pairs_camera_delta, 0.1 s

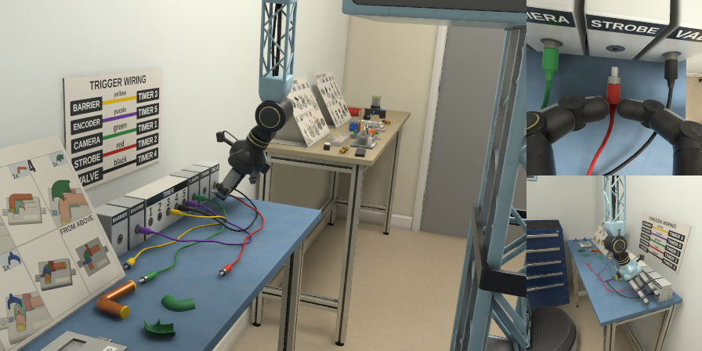R -103 49 1567, -47 75 47, 33 -34 88, 7, tips 0 -17 158, 30 126 155, 0 13 161, -30 126 155. Camera 1350, 6 -97 -25

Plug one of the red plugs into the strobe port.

position x=-11 y=-2 z=+4 rotation rx=+0.0 ry=-0.4 rz=-0.6 grip=-7 thumb thumb_x=+0 thumb_y=+12 thumb_z=-8 index index_x=+0 index_y=+0 index_z=+0 middle middle_x=+0 middle_y=-19 middle_z=-12 ring ring_x=+0 ring_y=-1 ring_z=+1
